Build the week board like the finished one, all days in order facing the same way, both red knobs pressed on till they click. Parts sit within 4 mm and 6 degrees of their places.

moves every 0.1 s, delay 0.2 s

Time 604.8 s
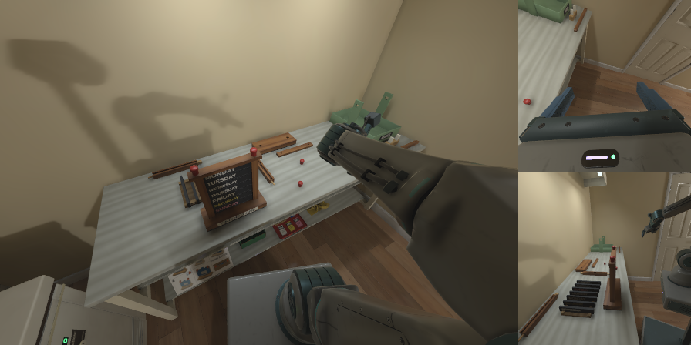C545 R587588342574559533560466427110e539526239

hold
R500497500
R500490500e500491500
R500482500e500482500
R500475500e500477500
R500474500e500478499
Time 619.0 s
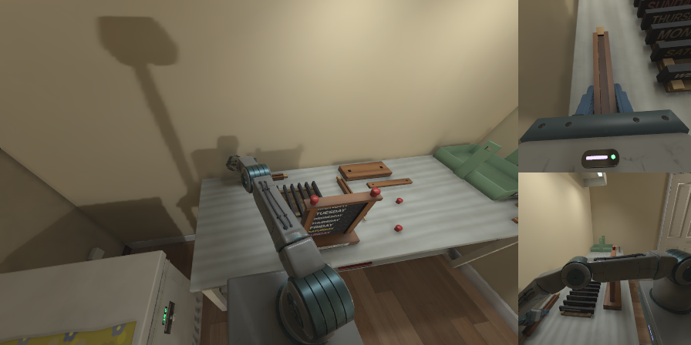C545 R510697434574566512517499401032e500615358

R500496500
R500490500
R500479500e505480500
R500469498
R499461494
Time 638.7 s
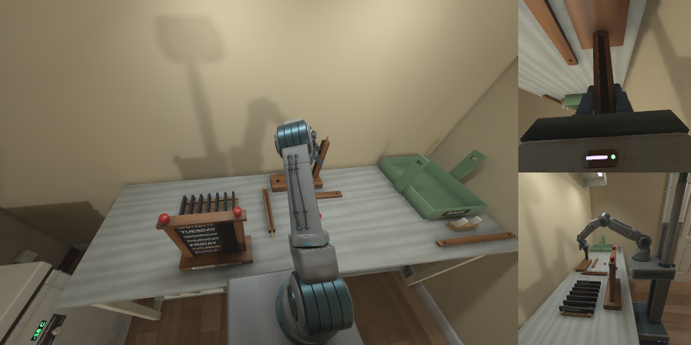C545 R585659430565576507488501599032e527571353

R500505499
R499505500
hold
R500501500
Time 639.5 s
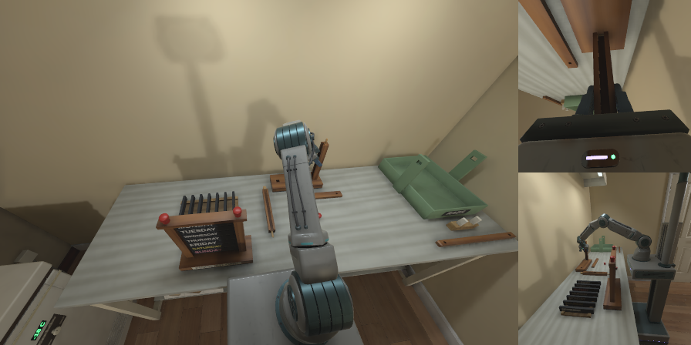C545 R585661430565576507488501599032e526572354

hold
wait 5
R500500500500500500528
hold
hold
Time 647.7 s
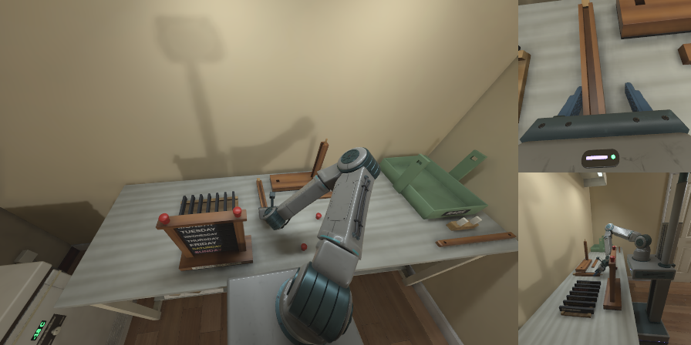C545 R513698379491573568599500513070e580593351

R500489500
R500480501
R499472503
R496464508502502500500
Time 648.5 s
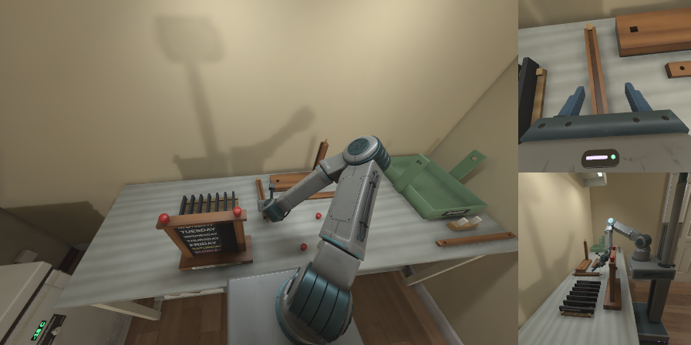C545 R512682382493571570599499511070e578578346

R491485526503495501500
R496497517502496501500
R499502509501497501500
hold
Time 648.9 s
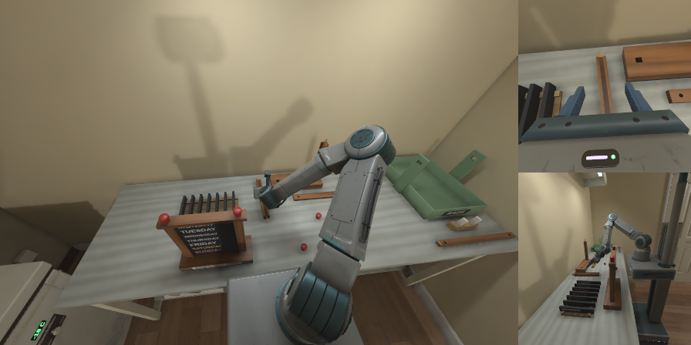C545 R506671393489567574599499515070e575570343

R500501501
hold
hold
R500508501
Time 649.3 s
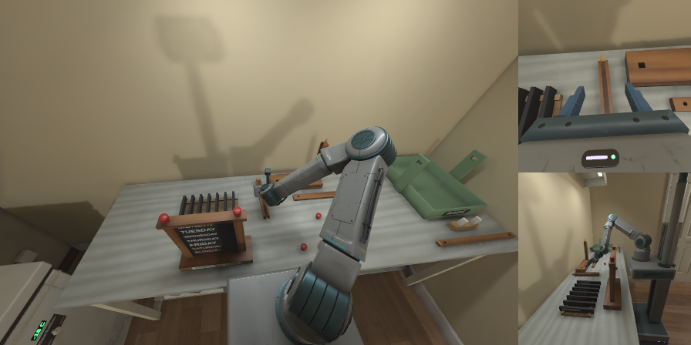C545 R506671395487566574598500518070e576571343

R499517503
R498530506500499500500
R498538508
R498542506500499500500
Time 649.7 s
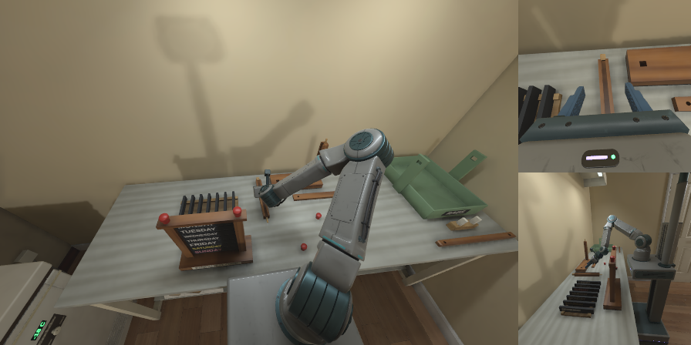C545 R506674396486566574598500518070e576574345

R499538504500499500500
R499531501
R500523500
R500515500
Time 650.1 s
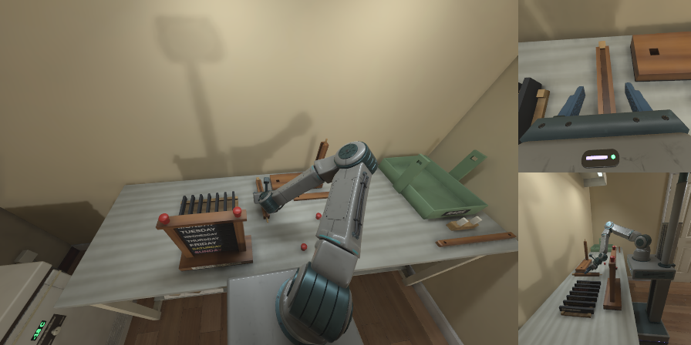C545 R505690398485566574598500519070e576590352

R500508500
hold
hold
R500500500
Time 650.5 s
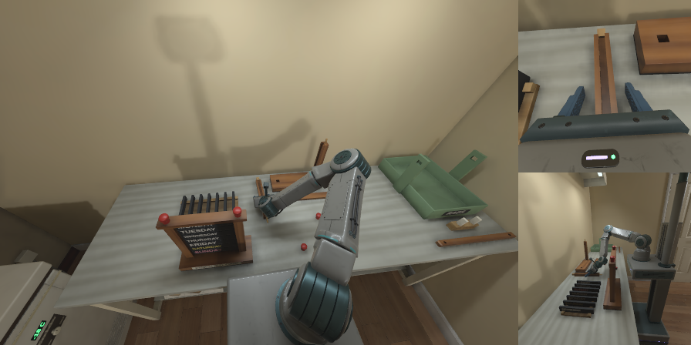C545 R505697398485566574598500520070e576597354

hold
R500500500500500500460
R500500500500500500460
R500500500500500500460
R500500500500500500466
hold
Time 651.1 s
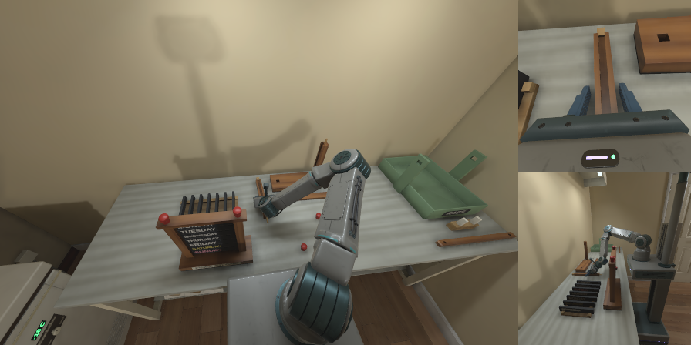C545 R505697398485566574598500520034e576597354

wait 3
R500495500
R500488500
R500478500500501500500
R500471499499502500500
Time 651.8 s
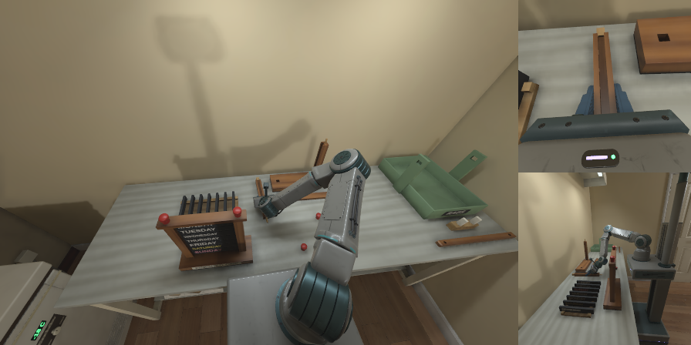C545 R505697398485566574598500520032e576597354

R501468499498506502500
R502468499496509503500
R503471498494513505500
R503472498493516506500
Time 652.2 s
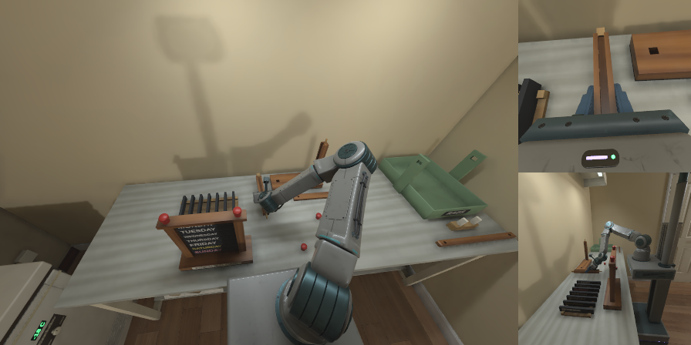C545 R505687398487567573599501516032e575586351

R503473497492517508500
R503473497491516508500
R503473497490516509500e503478485
R503473498490515510500e506479483
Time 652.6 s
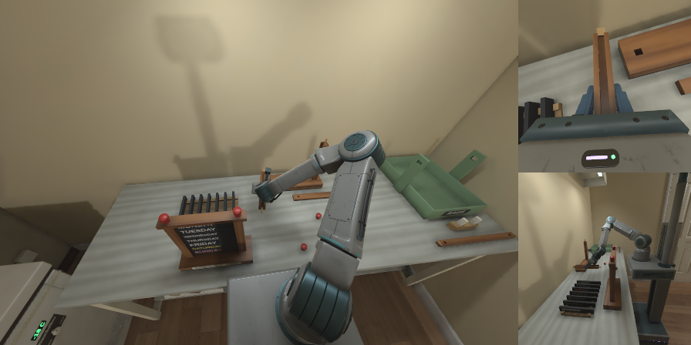C545 R506675397496573568599510495032e574575346

R503473499490514511500
R504473499490514511500
R504473500490513512500
R504474501489512512500
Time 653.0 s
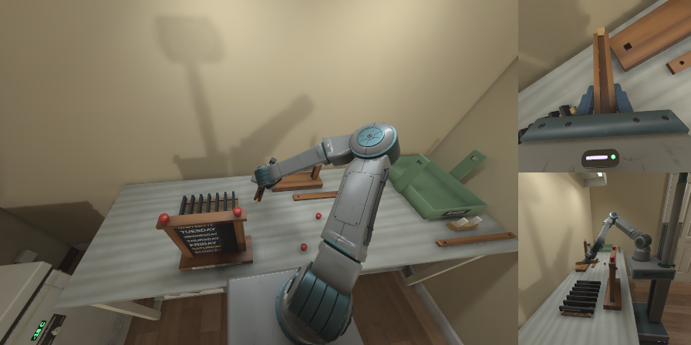C545 R507664396499582557594520471032e576566340

R505474503489511513500e516497486
R505474504488511513500e519503489
R506475505488511513500
R507476507488510513500
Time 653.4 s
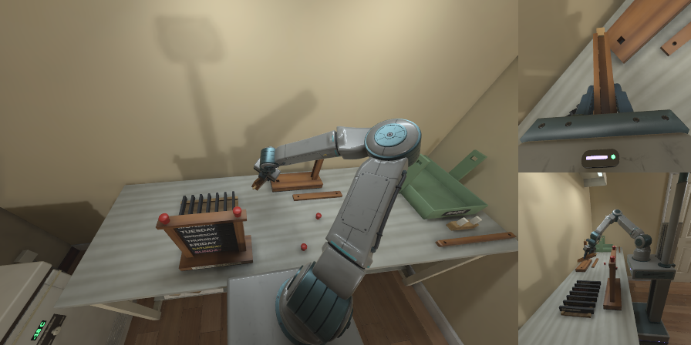C545 R509654397494590544583529452032e580561333

R508478509488510513500
R510479512487509513500
R511481514487509513500
R511483516487509513500
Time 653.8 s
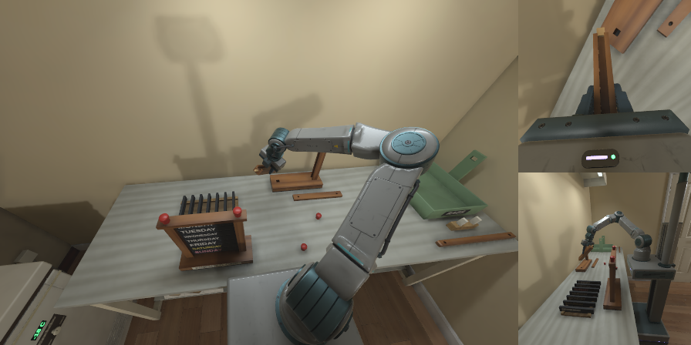C545 R512644400483594529569533435032e588564330

R512487518487509513500
R513491521486508513500
R514495523486509512500
R515498523486509512500e500529516
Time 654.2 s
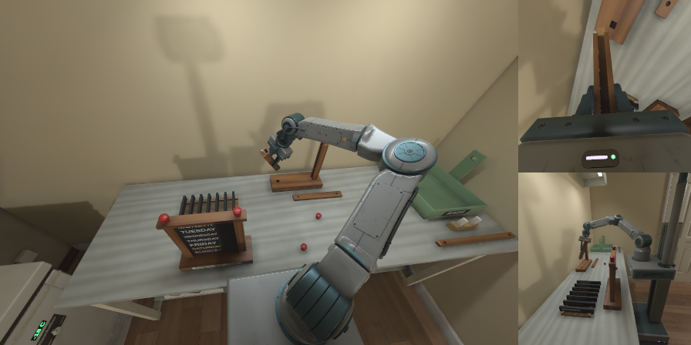C545 R516637406469594514553530421032e593573333

R515501523487510511500e498530517
R516505523487510511500e496529517
R515509522487510511500
R513515518487511511500
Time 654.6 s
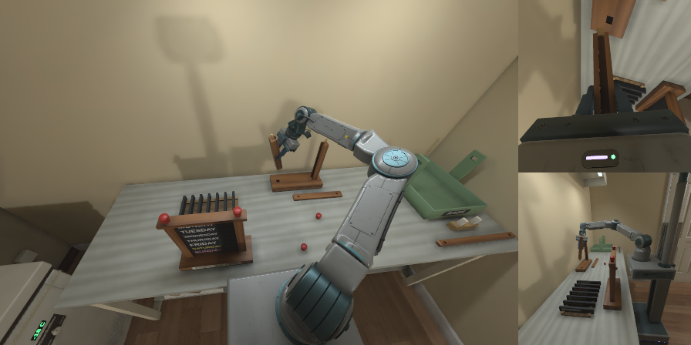C545 R522635416454589501538521410032e593585339

R509521512488511510500
R505526507489511509500
R502526503493508506500
R500523501496505503500
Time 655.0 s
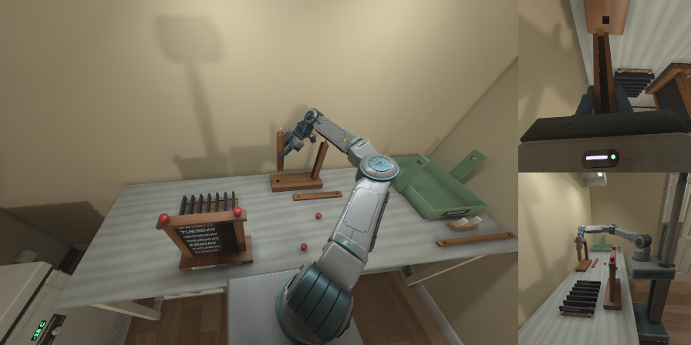C545 R527641423441580493522507403032e591596344

R500515499498502501500
R500509499
hold
hold
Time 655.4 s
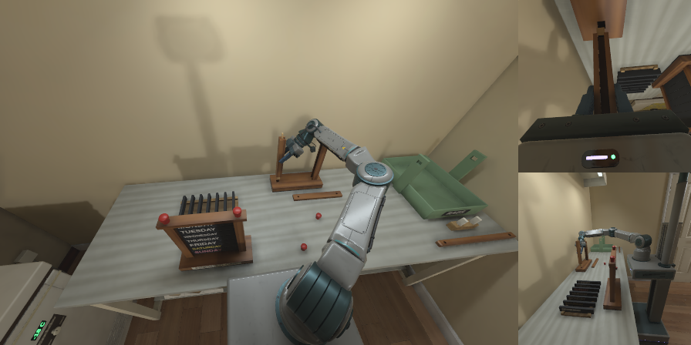C545 R527650424435576492513501401032e592603345

hold
hold
R500500500500500501500
R500501499
R500503499
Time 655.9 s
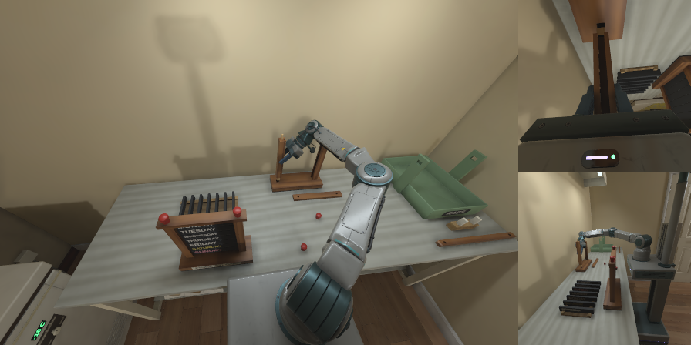C545 R527651424435576492513501401032e592603345

R500504499
R500506500
R500506500
R500505500
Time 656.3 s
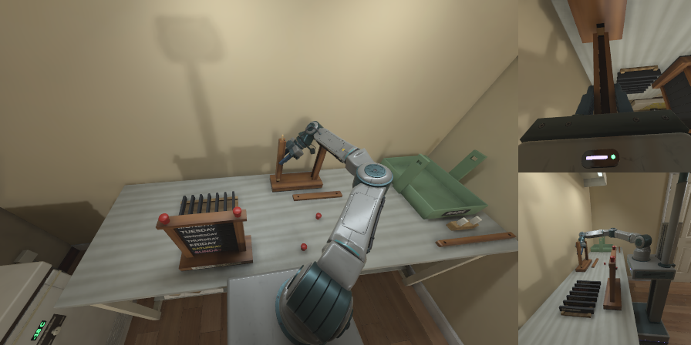C545 R527652424435575492513501401032e592604345

R500505500
R500505500
R500506500
R500506499
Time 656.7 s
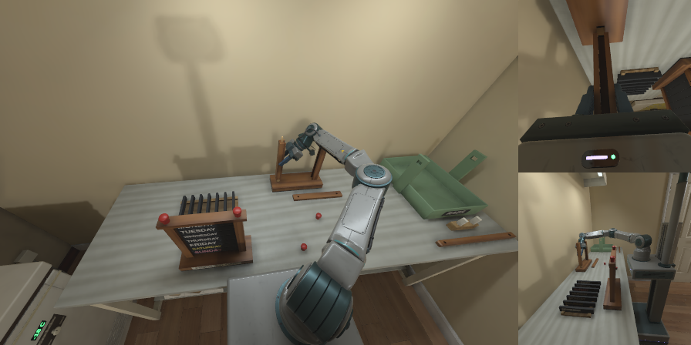C545 R527655424435575492513501401032e593605345

R500505499
R500505500
R500505500
R500505500
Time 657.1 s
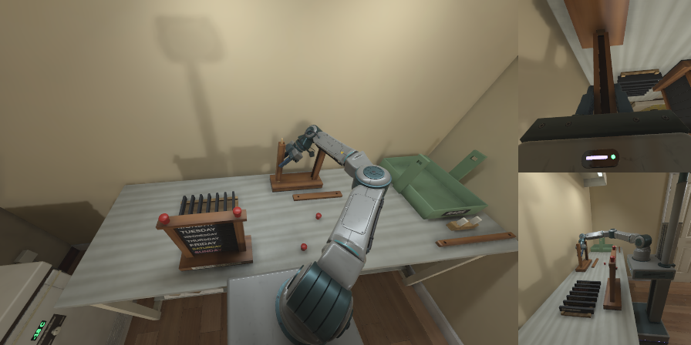C545 R527657424435575492513501401032e593606345

R500505500
R500505500
R500505500
R500504500
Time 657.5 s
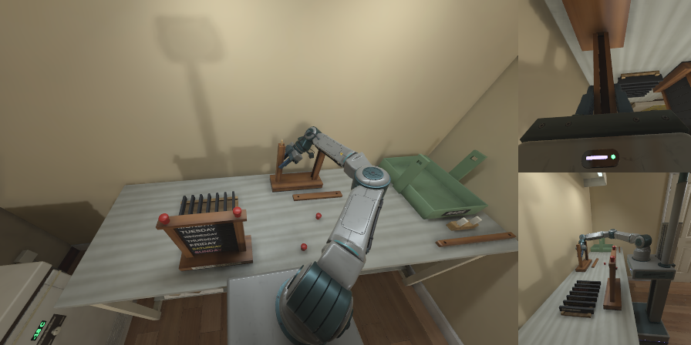C545 R527660424435575492513501401032e593608346

R500503500
hold
hold
R500500500
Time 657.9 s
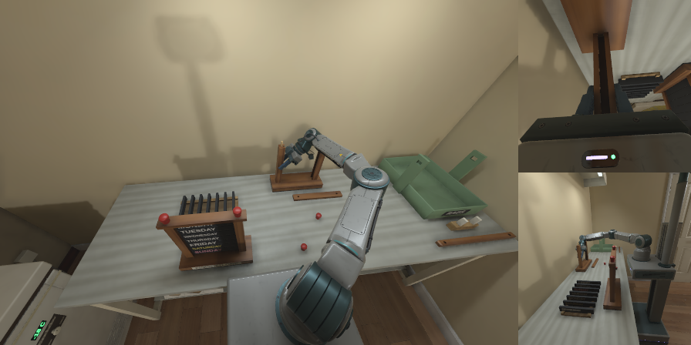C545 R527661424435575492513501401032e593609346

hold
hold
hold
R500500500500500500528
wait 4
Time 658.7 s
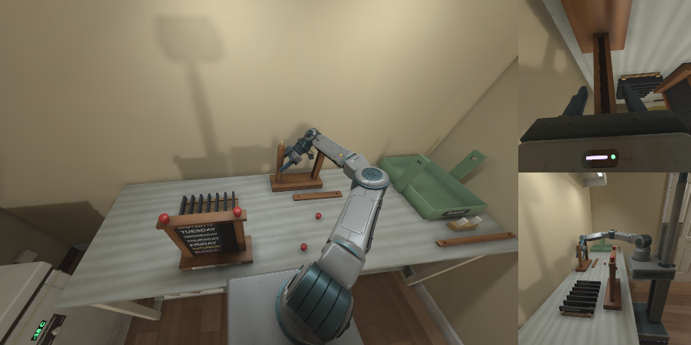C545 R527661424435575492513501401060e593608346

hold
hold
hold
hold
hold
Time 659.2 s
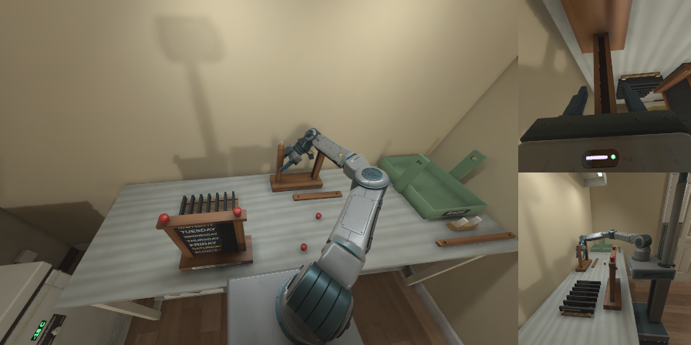C545 R527661424435575492513501401060e593609346

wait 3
R501496500
R503491500
R505479501
R505466501
R503454500
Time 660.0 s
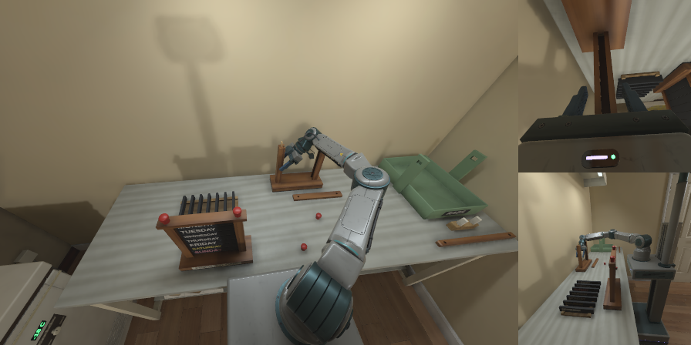C545 R528660424435575492513501401060e593608346

R501447500
R499444500
R495445499501498500477
R487451496502495498500
